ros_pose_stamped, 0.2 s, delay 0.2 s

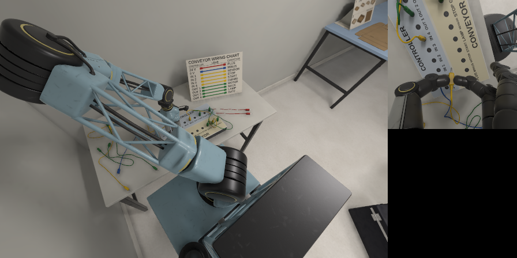R 495 -78 146, -7 -12 -99, -86 52 0, 6, tips 0 -17 158, 30 94 176, 0 12 160, -30 94 176. Base. Head -37 58. Camera -4 162 969, 43 -32 -85, -60 -80 0
pose: {position: {x: 0.4947, y: -0.0779, z: 0.1463}, orientation: {x: 0.490, y: -0.869, z: 0.035, w: 0.058}}
gripper: {position: 0.0059}
thumb: {thumb_x: 0.0000, thumb_y: -0.0173, thumb_z: 0.1576}
index: {index_x: 0.0303, index_y: 0.0940, index_z: 0.1762}
middle: {middle_x: 0.0000, middle_y: 0.0119, middle_z: 0.1602}
ring: {ring_x: -0.0303, ring_y: 0.0941, ring_z: 0.1763}
base: {forward: 0.0000, left: 0.0000, turn_left: 0.000}
head: {pan: -0.646, tilt: 1.009}

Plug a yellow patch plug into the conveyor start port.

pose: {position: {x: 0.4624, y: -0.0822, z: 0.1462}, orientation: {x: 0.490, y: -0.869, z: 0.033, w: 0.059}}
gripper: {position: 0.0000}
thumb: {thumb_x: 0.0000, thumb_y: -0.0083, thumb_z: 0.1526}
index: {index_x: 0.0303, index_y: 0.0910, index_z: 0.1772}
middle: {middle_x: 0.0000, middle_y: -0.0011, middle_z: 0.1532}
ring: {ring_x: -0.0303, ring_y: 0.0911, ring_z: 0.1773}
base: {forward: 0.0001, left: 0.0000, turn_left: 0.000}
